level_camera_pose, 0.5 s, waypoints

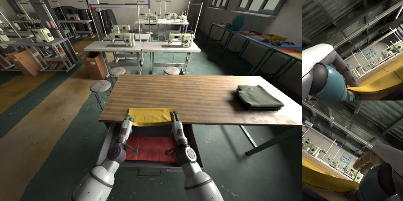R 160 654 418, -3 62 78, -2 -79 62, 65, tips 18 49 153, 31 131 152, 5 136 156. L -149 654 428, 6 61 79, -4 80 -60, 0, tips 18 -45 154, 30 -63 151, 7 -62 145. Base. Head 0 45. Camera 1472, 0 71 71, 100 0 0
R540663355497562578498421562065t500500500i500500500m500500500 L463663357506561579496580440000t500500500i500500500m500500500 B500500500 E500500

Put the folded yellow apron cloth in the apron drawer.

R540663355497562578498421562027i502460506m500460502 L463663357506561579496579439000t501497499i500510493m501508496
